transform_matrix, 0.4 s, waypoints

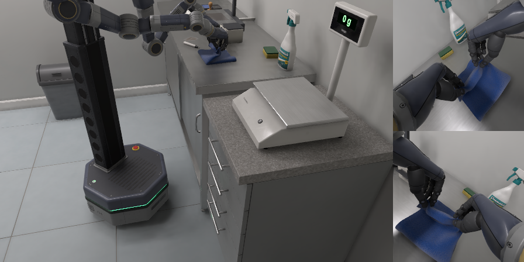R 407 404 980, -8 33 -94, 50 83 25, 1, tips 14 36 125, 20 52 126, 3 53 126, -12 47 122, -27 49 109. L 334 463 974, 17 -17 -97, -91 -40 -9, 1, tips 15 -36 126, 21 -52 126, 4 -52 126, -12 -47 121, -27 -48 109. Camera 1133 -931 1558, -44 68 -59, 84 54 -1
right matrix: -0.864 0.498 -0.077 0.407 0.449 0.831 0.330 0.404 0.228 0.250 -0.941 0.980; gripper: 0.001; thumb: 0.014 0.036 0.125; index: 0.020 0.052 0.126; middle: 0.003 0.053 0.126; ring: -0.012 0.047 0.122; little: -0.027 0.049 0.109
left matrix: 0.374 -0.911 0.171 0.334 -0.900 -0.401 -0.168 0.463 0.222 -0.091 -0.971 0.974; gripper: 0.001; thumb: 0.015 -0.036 0.126; index: 0.021 -0.052 0.126; middle: 0.004 -0.052 0.126; ring: -0.012 -0.047 0.121; little: -0.027 -0.048 0.109

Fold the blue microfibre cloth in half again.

right matrix: -0.864 0.498 -0.076 0.431 0.449 0.830 0.330 0.418 0.227 0.251 -0.941 0.949; gripper: 0.000; thumb: 0.017 0.061 0.115; index: 0.020 0.037 0.120; middle: 0.004 0.045 0.122
left matrix: 0.370 -0.917 0.151 0.358 -0.902 -0.393 -0.178 0.476 0.222 -0.070 -0.972 0.944; gripper: 0.000; thumb: 0.017 -0.063 0.115; index: 0.020 -0.039 0.121; middle: 0.005 -0.044 0.122
